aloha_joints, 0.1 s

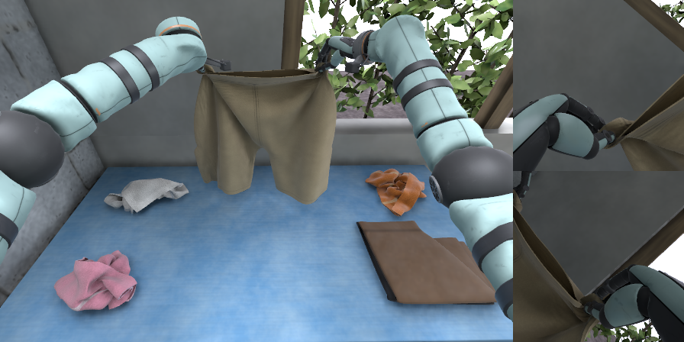R joints 85 27 -9 37 73 -60 -9, 764 -171 1298, 50 27 -82, 72 39 57, 0, tips 18 40 102, 18 51 107, 4 39 103. L joints 96 34 -65 51 50 -64 77, 764 145 1298, 57 9 -81, -81 -12 -58, 0, tips 21 -37 102, 19 -51 106, 4 -44 102. Torso joints 337. Base. Head 0 35. Camera 107 -1 1480, 79 0 -62, 0 -100 0
[1.683, 0.591, -1.136, 0.893, 0.877, -1.116, 1.347, 0.00, 0.021, -0.037, 0.102, 0.019, -0.051, 0.106, 0.004, -0.044, 0.102, 1.478, 0.480, -0.149, 0.650, 1.282, -1.041, -0.153, 0.00, 0.018, 0.040, 0.102, 0.018, 0.051, 0.107, 0.004, 0.039, 0.103, 0.337, 0.000, 0.000, 0.000, -0.001, 0.619]

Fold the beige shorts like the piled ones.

[1.655, 0.607, -1.148, 0.931, 0.809, -1.095, 1.395, 0.00, 0.020, -0.071, 0.079, 0.015, -0.020, 0.088, 0.004, -0.036, 0.098, 1.401, 0.485, -0.169, 0.773, 1.199, -0.970, -0.060, 0.00, 0.019, 0.072, 0.079, 0.016, 0.017, 0.089, 0.004, 0.031, 0.097, 0.337, 0.000, 0.000, 0.000, -0.002, 0.619]
